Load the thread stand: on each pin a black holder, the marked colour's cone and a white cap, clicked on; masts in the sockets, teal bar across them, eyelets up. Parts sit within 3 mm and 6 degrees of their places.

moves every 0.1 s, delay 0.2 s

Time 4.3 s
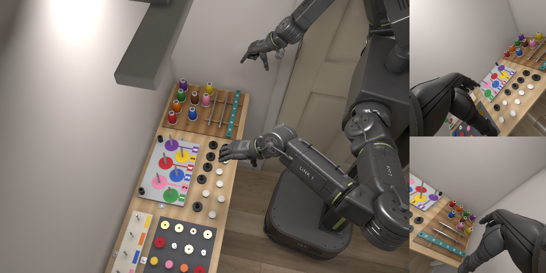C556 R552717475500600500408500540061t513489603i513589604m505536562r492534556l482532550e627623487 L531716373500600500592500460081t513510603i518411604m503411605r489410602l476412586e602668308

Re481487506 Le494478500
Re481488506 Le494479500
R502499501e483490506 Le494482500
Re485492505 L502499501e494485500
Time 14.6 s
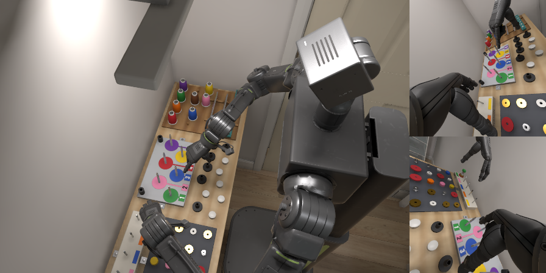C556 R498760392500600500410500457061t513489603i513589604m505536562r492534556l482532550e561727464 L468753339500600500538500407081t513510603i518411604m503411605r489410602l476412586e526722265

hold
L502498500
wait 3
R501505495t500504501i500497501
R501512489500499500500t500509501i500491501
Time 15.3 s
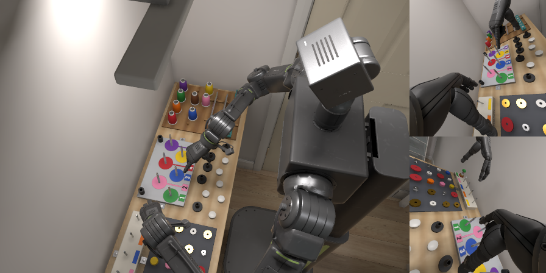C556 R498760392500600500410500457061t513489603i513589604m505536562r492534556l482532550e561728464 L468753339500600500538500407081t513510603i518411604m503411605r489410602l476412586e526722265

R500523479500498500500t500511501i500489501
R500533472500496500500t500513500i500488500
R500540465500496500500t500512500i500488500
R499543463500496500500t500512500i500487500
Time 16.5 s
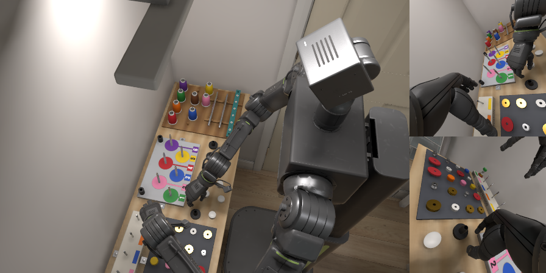C556 R497789369500600500414500449017t513518604i513559605m505537562r492534555l482533550e559740444 L468753339500600500538500407081t513510603i518411604m503411605r489410602l476412586e526722265

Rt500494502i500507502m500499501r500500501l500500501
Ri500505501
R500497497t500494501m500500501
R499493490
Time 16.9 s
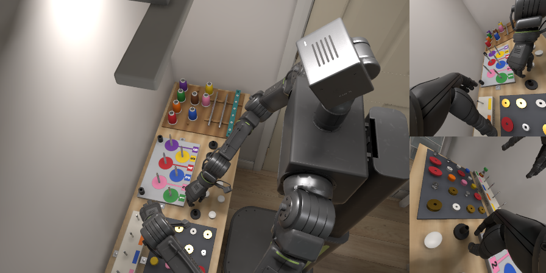C556 R497789368501600500414501448011t513523604i513556605m505536562r492534555l482533550e559740443 L468753339500600500538500407081t513510603i518411604m503411605r489410602l476412586e526722265

R497493483
R497497480
R497500482
hold
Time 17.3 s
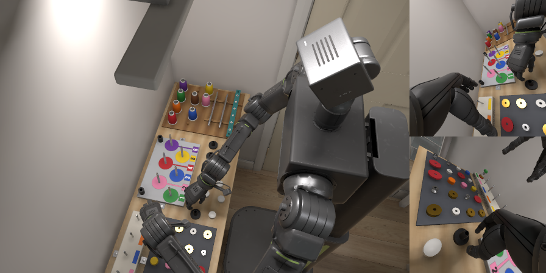C556 R497788365501600500414501448017t513519605i513560605m505536563r492534555l482533550e558740441 L468753339500600500538500407081t513510603i518411604m503411605r489410602l476412586e526722265

hold
hold
hold
R501509501e499500500
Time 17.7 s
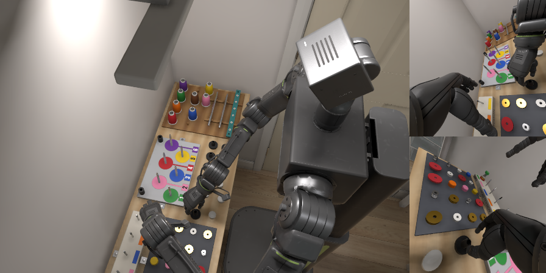C556 R496788361501600500414501448017t513518605i513560605m505536563r492534555l482533550e556741437 L468753339500600500538500407081t513510603i518411604m503411605r489410602l476412586e526722265

R501519501t500504500i500497500e500501498
R500522501t500506500i500495500
R501519500t500506500
R501512500t500505500i500495500
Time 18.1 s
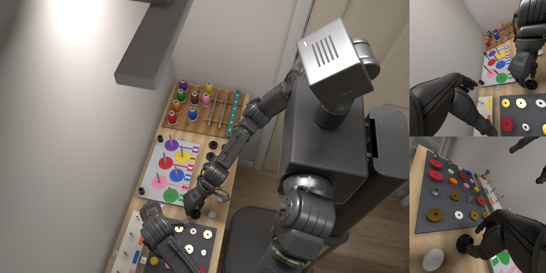C556 R496792361501600500414501449015t513520605i513559605m505536563r492534555l482533550e556741437 L468753339500600500538500407081t513510603i518411604m503411605r489410602l476412586e526722265

Rt500504500i500495500
Rt500505500i500495500
Rt500505500i500495500
Rt500502499i500498499
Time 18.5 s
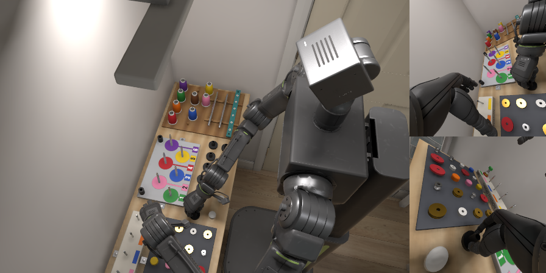C556 R496796361501600500414501448006t513526605i513553606m505536563r492534555l482533550e557742435 L468753339500600500538500407081t513510603i518411604m503411605r489410602l476412586e526722265

Rt500506498i501493498m500500499r500500499l501500499
R500495502t501510496i502489496m500500497r500500497l501500498
R498486503t501512496i502488496
R491473508t501512496i502488496m500500497l500500498
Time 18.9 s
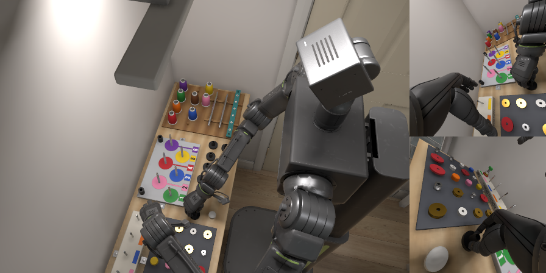C556 R496796361501600500414501448005t513527605i513552605m505536562r492534555l482533550e557742435 L468753339500600500538500407081t513510603i518411604m503411605r489410602l476412586e526722265

R482460515m500500497r500500498l500500498
R472453522r500500498
R465452527500501500500m500500497r500500498l501500498
R462454529
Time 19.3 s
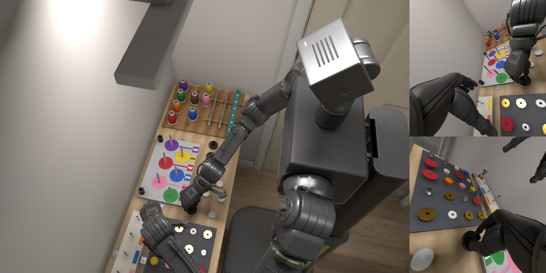C556 R492787364500600500414500449004t513528604i513551605m505537558r492534552l482533547e554740438 L468753339500600500538500407081t513510603i518411604m503411605r489410602l476412586e526722265

R460456531m500500497r500500498l500500498e472475518
R463465529
R470480523
R481493516m500501498r500501498l500501498
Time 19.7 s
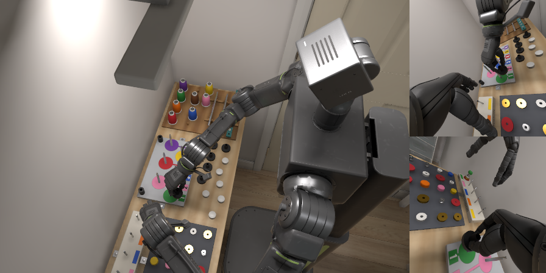C556 R478771374501600500414501449004t513528604i513551605m505537555r492534550l482533545e546733444 L468753339500600500538500407081t513510603i518411604m503411605r489410602l476412586e526722265

R490498508
hold
hold
Rt502512496r499501499l500501500
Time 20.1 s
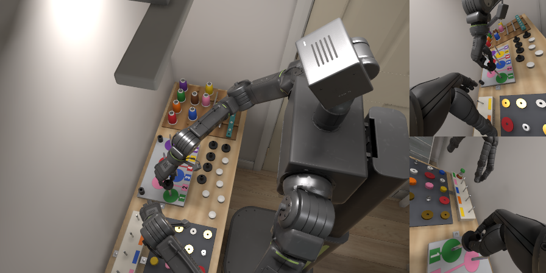C556 R471768379501600500414501449004t513528604i513551605m506538553r492534548l482534543e541728447 L468753339500600500538500407081t513510603i518411604m503411605r489410602l476412586e526722265

hold
R502500501
R503501501
R504503501
